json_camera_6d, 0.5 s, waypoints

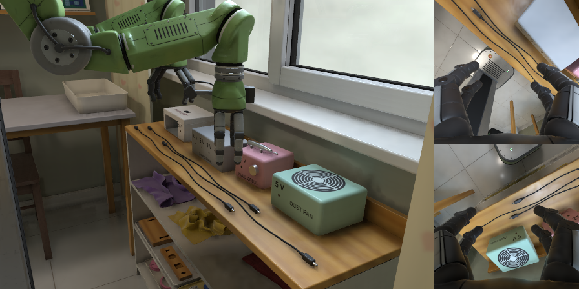R 21 10 788, -2 95 32, -3 -32 95, 92, tips 18 -56 147, 18 51 147, -18 51 147, -18 -51 147. L -138 -143 1115, -1 95 32, 94 12 -33, 92, tips 18 56 147, 18 -52 147, -18 -52 147, -18 52 147. Base. Camera 436, 1 -94 -33
{"right": {"position": [0.021, 0.010, 0.788], "rotation": [-0.999, -0.006, -0.039, -0.035, -0.322, 0.946], "gripper": 0.092, "thumb": [0.018, -0.056, 0.147], "index": [0.018, 0.051, 0.147], "middle": [-0.018, 0.051, 0.147], "ring": [-0.018, -0.051, 0.147]}, "left": {"position": [-0.138, -0.143, 1.115], "rotation": [0.350, -0.299, 0.888, 0.937, 0.120, -0.329], "gripper": 0.092, "thumb": [0.018, 0.056, 0.147], "index": [0.018, -0.052, 0.147], "middle": [-0.018, -0.052, 0.147], "ring": [-0.018, 0.052, 0.147]}, "base": [0.000, 0.000, 0.000]}

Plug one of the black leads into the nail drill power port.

{"right": {"position": [0.020, 0.049, 0.821], "rotation": [-0.907, -0.143, 0.397, 0.422, -0.292, 0.858], "gripper": 0.054, "thumb": [0.018, -0.040, 0.142], "index": [0.018, 0.028, 0.130], "middle": [-0.018, 0.028, 0.130], "ring": [-0.018, -0.028, 0.130]}, "left": {"position": [-0.169, -0.132, 1.175], "rotation": [-0.407, -0.303, 0.862, 0.914, -0.123, 0.387], "gripper": 0.056, "thumb": [0.018, 0.041, 0.142], "index": [0.018, -0.029, 0.131], "middle": [-0.018, -0.029, 0.131], "ring": [-0.018, 0.029, 0.131]}, "base": [0.000, 0.000, 0.000]}
